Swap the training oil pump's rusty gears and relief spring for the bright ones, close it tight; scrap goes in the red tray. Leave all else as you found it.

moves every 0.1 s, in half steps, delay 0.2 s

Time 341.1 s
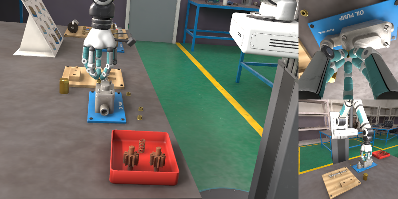C520 R465579524500600500418500442016t500484646i515495647m509513646r491513647l485495647e533440533

R501498502500396500500
R503498501500396500500
R503498501500398500500
R503498501500398500500
R503498501500398500500
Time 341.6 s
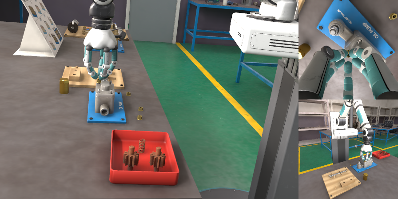C520 R465579524500600500502500400016t500484646i515495647m509513646r491513647l485495647e533440533

R503500501500398500500
R503500501500396500500
R503498501501400502500
R503498501501432502500
R503498503500472500500
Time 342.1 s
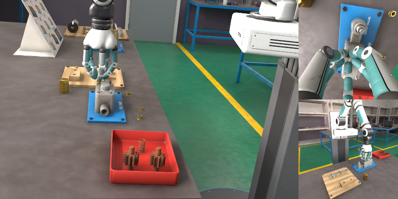C520 R465579524500600500584500445016t500484646i515495647m509513646r491513647l485495647e533440533

R502498504
hold
Ri499500500m500499500r501499500l501500500
R503506501t500504500i496501500m498497500r503496500l505501500
R503516501i495501500m497496500l505502500
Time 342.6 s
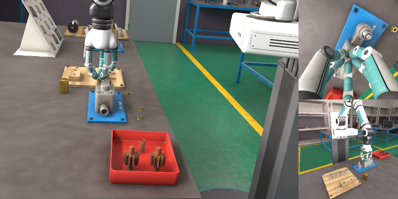C520 R466579524500600500593500464016t500484646i515495647m509513646r491513647l485495647e533440533

R501514502498502501500t500505500i495502500m497496500r503496500l505502500
R501506502498508501500i495502500m497496500r503496500
R503504501500538500500t500502499i496501498m497497498r502497498l504501498
R503504501500576500500t500505497i491502494m494492494r505492494l509502494
R503504501500598500500m494493494
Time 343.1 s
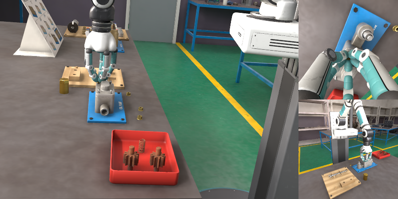C520 R465581524500600500591500458008t500488647i512496648m508510648r493510648l488497648e532441533

R503504501500604500500t500504497i492503495r504493495
R503504501500604500500m495495496r504495497l506500497
R503504501500604500500
R501504502500604500500l507502497
R501504502500604500500
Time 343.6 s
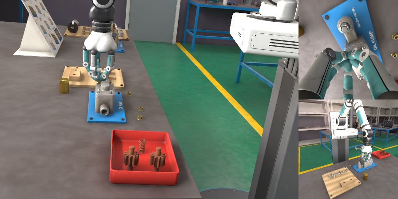C520 R465581524499600500523500403005t500489645i510496646m507508646r494508645l490497646e532442533

R503504501500604500500
R503506501498604501500
R503506501498604501500
R503504503500604500500i494504496
R503506501499604498500
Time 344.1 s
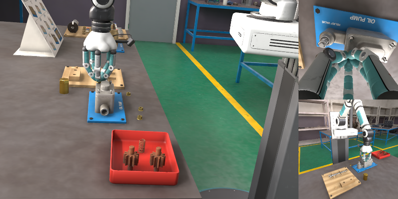C520 R465581524499600500433500426005t500489646i510496646m507508646r495508646l491497646e532442533

R503506501498604501500
R503506503498604501500
R503506501500604500500
R503506501500604500500i494504497l507502496
R503504501500604500500
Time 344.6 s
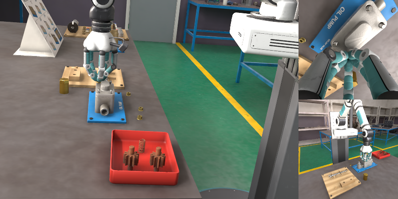C520 R465581524500600500401500513005t500489645i510496646m507508646r495508646l491497646e532442533

R503506501498604501500i493503496
R503506501498604501500
R504506500500604500500
R504506500500604500500
R503506501498604501500
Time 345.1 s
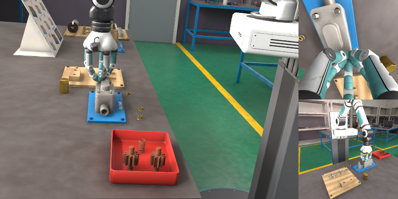C520 R465582525500600500455500589005t500489645i510496646m507508646r495508646l490497646e532442533

R503506501498604501500
R503506501500604500500
R502506499500604500500
R502506499500604500500
R503506501500604500500
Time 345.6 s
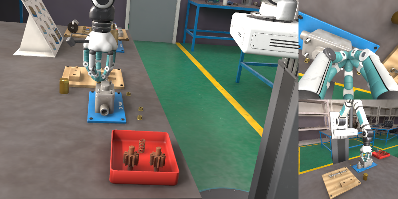C520 R465582524500600500548500588005t500489645i510496646m507508646r495508646l490497646e532442533

R503506501500590500500
R503506501500552500500
hold
hold
R503492501
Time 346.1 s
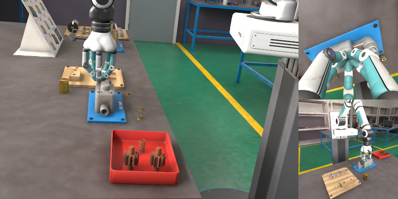C520 R465582524500600500594500535005t500489645i510496646m507508646r495508646l491497646e531442533

R503482501498494501500t500503499i495502497m496496497r502496497l505501497
R503484501498458501500t500499500i500500499m499500499r499500499l500500499
R503490503501420502500t500496501i504499501m502504501r497504501l495499501
R503496501501402502500t500496501i505499501m503504501r496505501l495499501
R503498501500398500500t500497501
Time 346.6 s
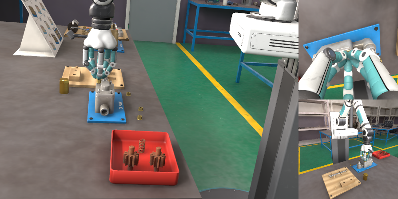C520 R465579524500600500584500555007t500488646i511496646m507509646r494509646l489496646e533440533

R501500502500396500500m501502500
R501500502500396500500
R501498502500398500500
R501498502500398500500
R501498502500396500500
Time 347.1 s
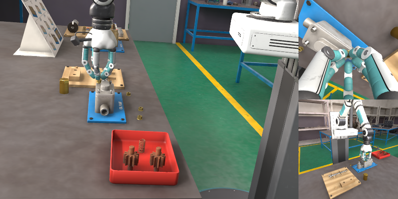C520 R465579524500600500503500600016t500484647i515495647m509513646r490513647l485495647e533440533

R503498503500396500500
R503498501500398500500
R501498502500398500500
R501498502500398500500
R503500501500398500500
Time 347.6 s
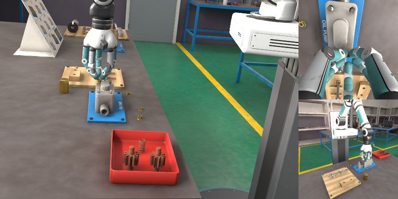C520 R465579524500600500419500559016t500484647i515495647m509513646r490513647l485495647e533440533

R503500501500396500500
R503498501500396500500
R501498502500398500500
R503498501500398500500
R503498501500398500500
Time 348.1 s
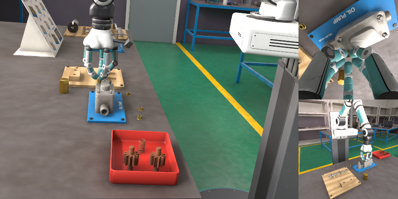C520 R465579524500600500406500466016t500484647i515495647m509513646r490513647l485495647e533440533

R502498499500398500500
R502498499500396500500
R503498501500396500500
R503498503500398500500
R503498501500398500500
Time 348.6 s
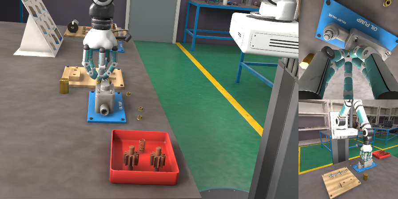C520 R465579524500600500475500403016t500484647i515495647m509513646r490513647l485495647e533440533

R503498501500398500500
R501498502501396502500
R501500502499396503500
R503498501500398500500
R503498503500418500500
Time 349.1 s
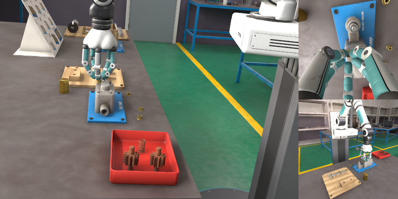C520 R465579524500600500566500425016t500484647i515495647m509513646r490513647l485495647e533440533

R503498501500458500500
R503498501500488500500
hold
hold
R502510504t500504500i496501500m498498500r502498500l504501500
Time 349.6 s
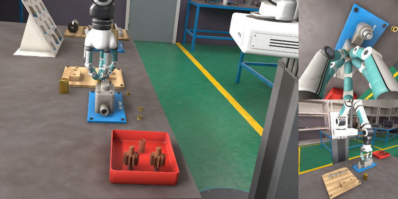C520 R466580524500600500593500464016t500484647i515495647m509513646r490513647l485495647e533440533

R502518504t500506500i495502500m497496500r503496500l505502500
R503514501500502500500i494502500l506502500
R503504501500512500500t500506500i494502500m497496500r502497501l506502500
R504502500500546500500t500504497i493502496m497495497r502497498l507502496
R503504501500582500500t500506495i491503493m495493494r504494495l509503493
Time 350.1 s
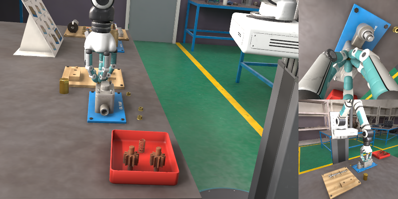C520 R465582524500600500593500462009t500488648i512496648m508511647r493510646l488496648e532442533

R503506501500600500500t500506495i491503493l509502493
R503504501500604500500m495495496l508502495
R503504501498604501500r501495497
R503504501498604501500t500505498i492504496r502496498
R502502499500604500500
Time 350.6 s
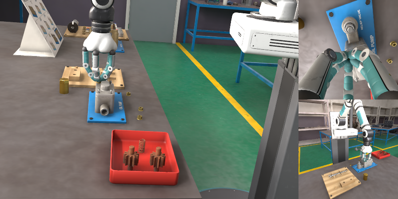C520 R465582524500600500547500412006t500489646i511496646m507509645r495509645l490497646e531442533

R502504499500604500500
R502504499500604500500
R502504499500604500500
R502504499500604500500
R501504502498604501500
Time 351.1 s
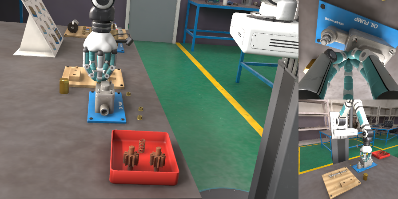C520 R465582524500600500445500416006t500489647i511496647m507509646r494509645l490497646e531442533

R501504502498604501500
R500504500500604500500
R500504500500604500500
R501504502500604500500
R501504502498604501500
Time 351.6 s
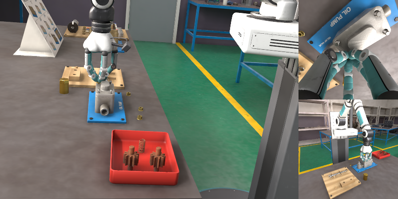C520 R465582524500600500400500498006t500489647i511496647m507509646r494509645l489497647e531442533

R501504502501604502500
R501504502501604502500i494504496m496495497
R503504501500604500500
R501504502498604501500
R501504502498604501500
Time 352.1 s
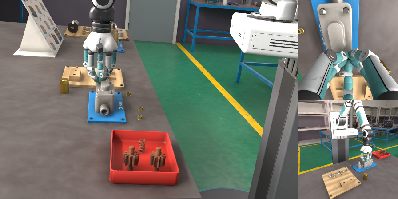C520 R465582524500600500441500581006t500489647i511496647m507509646r494509645l489497647e531442533

R503504503500604500500
R503504503500604500500i493502495
R503504501500604500500
R503504501500604500500
R503504501500604500500i493503496
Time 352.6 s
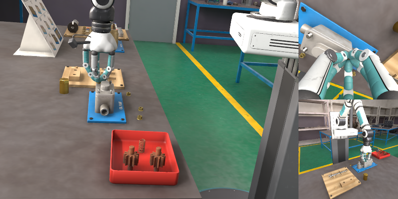C520 R465582524500600500534500594006t500490646i511496646m507509646r494509645l490497646e531442533

R503504501500604500500
R503504503500584500500t500499500i502500501m501502501r499500502l500499500
R505504502500544500500r501498502
Rr500499501
R503504501t500507497i492502496m495494496r503494496l509503495
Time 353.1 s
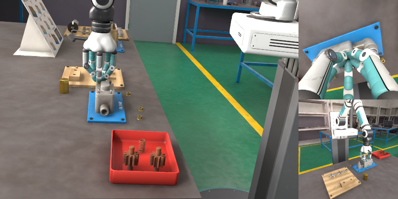C520 R465582524500600500593500537007t500489647i512496646m508510646r494509646l489497647e531442533

Ri491503495m494493495r503495495
R503498501t500503499i495501498m497496498r502497498l505502498
R503486503t500498500i501499500m501501500r500500501l499499500
R503482503500482500500t500496500i504498501m502503501r497503501l497498500
R503486501500440500500t500494500i505498501m503505501r496504501l495498500
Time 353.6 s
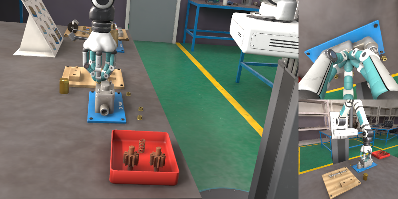C520 R465582524500600500594500535005t500490646i511497646m507509646r494509646l490497646e532442533

R503494501500408500500t500496500i503499500m501503500
R501498502500398500500r498502500
R501498502500398500500l499500500
R503498501500398500500
R503498501500398500500
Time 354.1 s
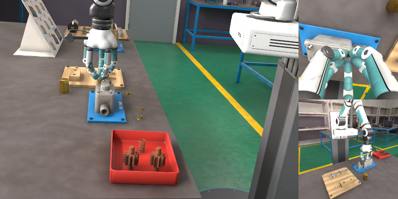C520 R465580524500600500550500586016t500484647i515495646m509513646r491513647l485495647e533440533

R502498504498398501500
R502498504498398501500
R501498502500396500500
R500498500500396500500
R503500501500398500500
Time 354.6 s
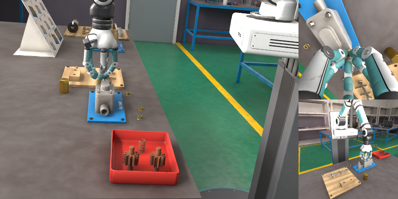C520 R465579525500600500458500591016t500484647i515495646m509513646r491513647l485495647e533440533

R503500501500398500500
R503498501500396500500
R501498502500396500500
R501498502500398500500
R501498502500398500500
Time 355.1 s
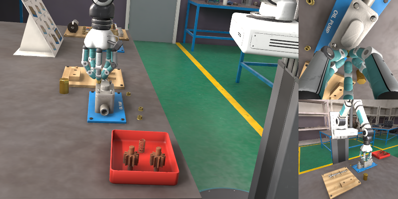C520 R465580524500600500401500515016t500484647i515495646m509513646r491513647l485495647e533440533

R503498501500398500500
R503498501500398500500
R503498501500396500500
R503498501498396501500
R503498501498398501500
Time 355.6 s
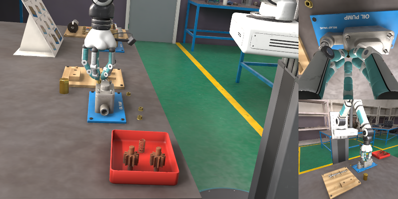C520 R465580524500600500431500427016t500484647i515495646m509513646r491513647l485495647e532441533

R503498501501398502500
R503498501501398502500
R503498501500398500500
R501498502500398500500
R501500502500396500500
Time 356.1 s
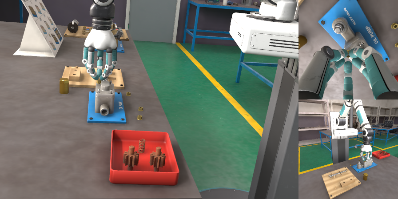C520 R465580524500600500512500401016t500484647i515495646m509513646r491513647l485495647e533440533

R503500501500396500500
R503498501500400500500
R503498501500432500500
hold
R503498501501496502500
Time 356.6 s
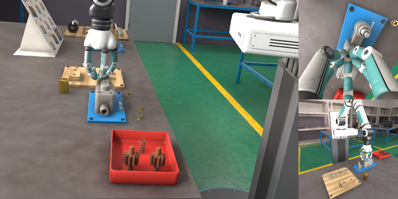C520 R465580524500600500588500453016t500484647i515495646m509513646r491513647l485495647e532441533

hold
hold
R502508504t500501500i499500500r501499500l501500500
R502518504t500505500i496501500m498497500r503496500l504501500
R503514501498502501500m498496500l505501500
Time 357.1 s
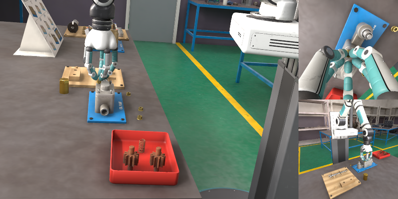C520 R465580524500600500593501464016t500484647i515495646m509513646r491513647l485495647e533440533

R503506501498510501500t500505500i495502500m497496500r502498501l505502500
R503502501500546500500t500501500i499500500m497496500r498503501l505502500
R503502501499584498500t500500499m500500499l506502499
R503504501499600498500t500500499m500500499l508503500
R503502501500604500500t500507496i491504495m494493495r505493496l509503494
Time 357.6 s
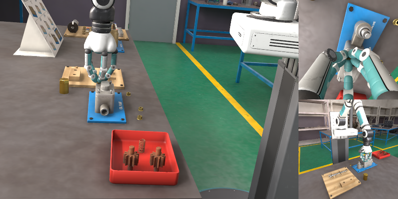C520 R465582524500600500582500443009t500487647i513495648m508510648r493510647l488496648e531442533

R504502500500604500500t500508496i489505494m492492495r506491495l510503493
R504502500500604500500t500509496m491491494r507490494l511502491
R503502501500604500500t500506498i491505496m492496497r503496498l510500494
R503506501500604500500t500505498i492503496m495496497r503496498l508501495
R503506501500604500500m495496497
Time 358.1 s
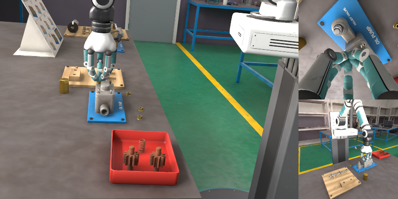C520 R465582524499600500500500400002t500490645i511496646m507506645r495507644l491498647e531442533

R503506501499604498500
R503506501497604499500
R503506501498604501500
R503506501500604500500
R503506501500604500500
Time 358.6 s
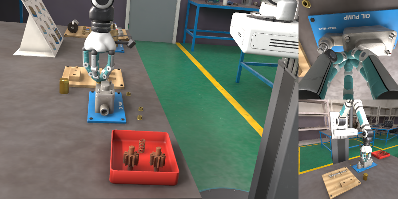C520 R465582524500600500418500443003t500490646i511496647m507507646r495507645l490497647e531442533

R503506501500604500500
R503506501500604500500t500501501i500501500m499501501r499501502l501500500
R503506501500604500500t500504501m497498501r501498502
R503506501500604500500m499502500
R503506501498604501500t500505499i497501499m498499499r500498499l504500498
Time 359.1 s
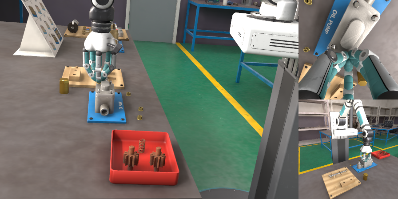C520 R465582525500600500407500536005t500490647i512496647m508508647r495508646l489497648e531442533

R503508501498604501500t500506496i490503495m493492494r505492494l512503494
R503510501500604500500
R503508501502604499500t500506497i489503495m492491495r505491495l513503494
R503508501500604500500t500505497l512502494
R503508501500604500500m493492495
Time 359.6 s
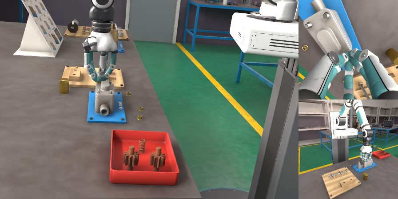C520 R465582524500600500476500597002t500493646i510496647m507508647r495508647l489498648e531442533

R503508501500604500500
R503508501500604500500
R503508501501604502500i490503494
R502508499500604500500
R502508499500584500500
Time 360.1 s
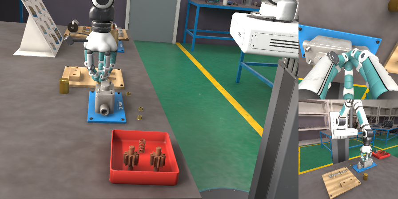C520 R466582524500600500567500575002t500493646i511497648m507508648r495508647l489498648e531442533

R503508501500544500500
R503508501500514500500
hold
hold
R503494501t500503499i494502497m496495497r503495497l507501497
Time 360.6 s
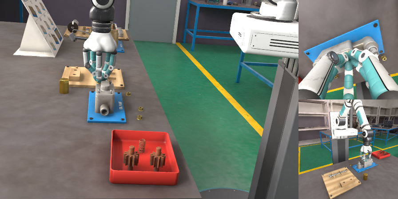C520 R466582524500600500594500535002t500493646i511496647m507508648r496508647l489498648e531442533

R503484501500494500500t500501500i499500500m500499500r500499500l501500500
R503486501501458502500t500497500i502500500m501502500r499502500l499499500
R503492501501418502500t500494500i504499499m502504499r497504500l497498499
R503496501500400500500t500492499i504499498m501504498r496504499l496498498
R502498504500398500500t500494500i502500499l497498498
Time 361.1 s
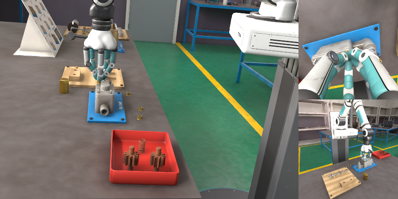C520 R466580524500600500584500554006t500491647i513496648m509509648r495509648l487497649e533441533

R502498504500398500500l498499499
R501498502500396500500
R501498502500396500500
R501498502500398500500
R503498501500398500500
